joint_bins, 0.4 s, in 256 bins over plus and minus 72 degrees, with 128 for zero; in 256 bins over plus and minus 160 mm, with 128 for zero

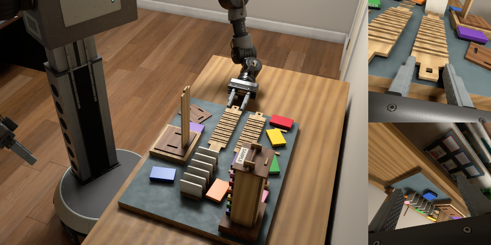R joints 64 90 -81 127 -39 -5 31, 421 -402 1006, 46 40 -80, -89 11 -45, 77. L joints 51 56 -117 73 41 41 -109, 505 330 858, 44 -87 -22, -89 -46 0, 40. Torso joints 816. Base. Camera 1267 -574 1756, -58 50 -64, 65 76 0

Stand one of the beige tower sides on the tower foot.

128 128 128 128 128 128 128 178 128 128 128 127 128 128 128 4 128 128 128 128
